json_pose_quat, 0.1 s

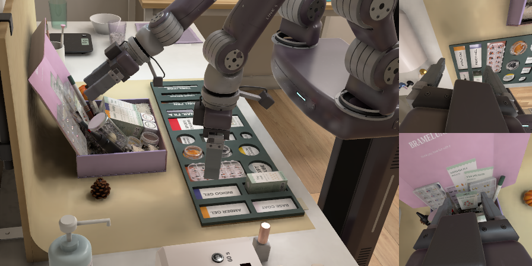R 638 -45 143, 77 3 -63, -4 -99 -10, 71. L 422 254 129, 0 1 -100, -32 -95 -1, 94. Base. Camera 694 1006 674, -26 -81 -52, -96 25 9
{"right": {"position": [0.638, -0.045, 0.143], "rotation": [0.035, -0.902, 0.040, -0.428], "gripper": 0.071}, "left": {"position": [0.422, 0.254, 0.129], "rotation": [0.004, -0.987, 0.161, 0.003], "gripper": 0.094}, "base": [0.000, 0.000, 0.000]}

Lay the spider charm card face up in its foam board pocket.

{"right": {"position": [0.646, -0.045, 0.134], "rotation": [0.033, -0.905, 0.044, -0.422]}}
